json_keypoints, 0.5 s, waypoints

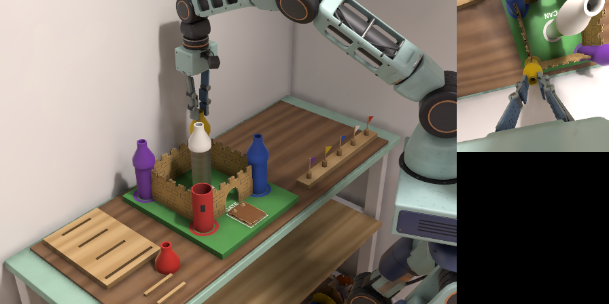R 624 -162 190, 0 -1 -100, 40 92 0, 24. Base. Camera 96 1203 986, 26 -80 -54, -95 -30 -2
{"arm": {"points": [623.6, -160.9, 310.0, 615.3, -181.8, 190.1, 632.9, -141.3, 190.0]}, "base": [0.0, 0.0, 0.000]}

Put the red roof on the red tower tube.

{"arm": {"points": [624.1, -161.1, 325.0, 611.1, -190.8, 205.1, 637.0, -132.5, 204.8]}}
